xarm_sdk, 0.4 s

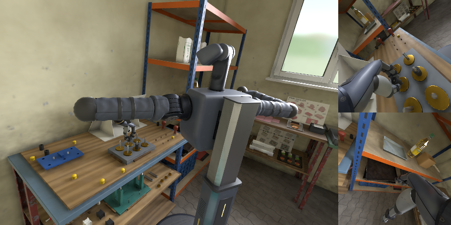R 391 -430 230, 0 0 -100, 100 5 0, 96, tips 15 -12 123, 21 106 124, 4 106 125, -13 107 122, -28 104 102. L 376 323 92, 0 -1 -100, -47 88 -1, 13, tips 15 -33 124, 24 -61 125, 6 -61 125, -10 -43 56, -22 -42 51. Base. Camera -585 569 632, 84 -44 -33, -42 -90 12
right.set_servo_cartesian([390.8, -430.5, 229.5, 179.8, -0.1, 92.6])
right.set_gripper_position(850)
right.move_thumb(15.0, -12.0, 123.1)
right.move_index(21.1, 105.6, 124.2)
right.move_middle(4.0, 106.3, 125.3)
right.move_ring(-12.5, 106.7, 121.6)
right.move_little(-28.1, 104.4, 102.2)
left.set_servo_cartesian([376.0, 323.0, 92.4, -179.7, -0.1, -152.1])
left.set_gripper_position(117)
left.move_thumb(14.7, -32.5, 124.1)
left.move_index(23.6, -60.6, 125.2)
left.move_middle(5.8, -60.8, 125.0)
left.move_ring(-10.4, -43.1, 55.7)
left.move_little(-21.9, -41.6, 50.9)
base.move(0.0, 0.0, 0.0)

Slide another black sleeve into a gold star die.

right.move_thumb(14.9, -12.0, 123.1)
left.set_servo_cartesian([375.2, 323.1, 81.8, -179.7, -0.1, -152.1])
left.set_gripper_position(0)
left.move_thumb(17.7, -47.5, 119.1)
left.move_index(22.1, -52.8, 122.8)
left.move_middle(5.7, -53.0, 121.9)
left.move_ring(-10.6, -43.5, 55.4)
left.move_little(-21.3, -41.0, 51.7)
